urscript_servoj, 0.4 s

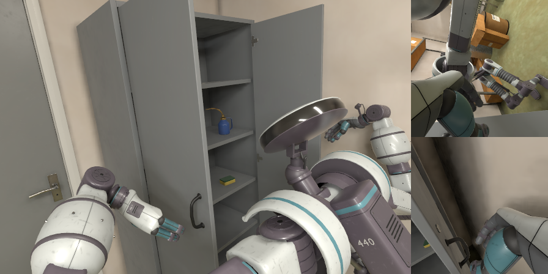R joints 8 53 94 114 87 -100 46, 347 -721 1094, 51 48 -72, 69 -72 1, 38, tips 21 29 153, 30 87 154, 5 88 154. L joints 115 88 -59 122 156 -104 -136, 420 327 1045, 9 -67 -74, 99 13 0, 38, tips 21 -28 153, 29 -87 154, 6 -87 155. Torso joints 275. Camera -149 645 1480, 73 -64 -24, -68 -73 -9
servoj([0.1399, 0.9196, 1.6487, 1.9822, 1.5194, -1.7392, 0.7956]) # right
rq_move(173) # right
set_thumb([0.021, 0.029, 0.153]) # right
set_index([0.030, 0.087, 0.154]) # right
set_middle([0.005, 0.088, 0.154]) # right
servoj([2.0028, 1.5330, -1.0302, 2.1211, 2.7237, -1.8124, -2.3769]) # left
rq_move(173) # left
set_thumb([0.021, -0.028, 0.153]) # left
set_index([0.029, -0.087, 0.154]) # left
set_middle([0.006, -0.087, 0.155]) # left
set_torso([0.275])

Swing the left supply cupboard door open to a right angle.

halt
